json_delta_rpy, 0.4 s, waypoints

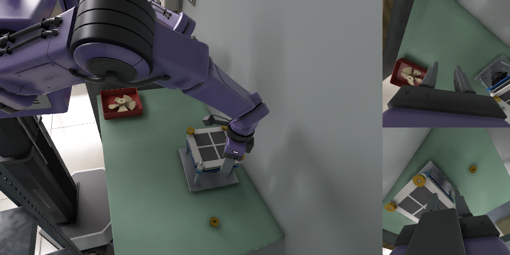R 558 -340 175, 0 0 -100, -49 -87 0, 40. L 502 89 194, 0 0 -100, 44 -90 0, 40. Base. Camera 288 -655 696, 27 64 -71, 96 -27 13

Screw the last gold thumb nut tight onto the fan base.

{"right": {"position": {"x": -43.4, "y": -100.4, "z": -77.0}, "rotation": {"roll": 0.1, "pitch": 0.3, "yaw": 27.9}}, "left": {"position": {"x": 0.2, "y": -0.3, "z": 0.0}, "rotation": {"roll": 0.0, "pitch": -0.1, "yaw": 0.1}}, "base": {"forward": -0.1, "left": 0.0, "turn_left": 0.0}}
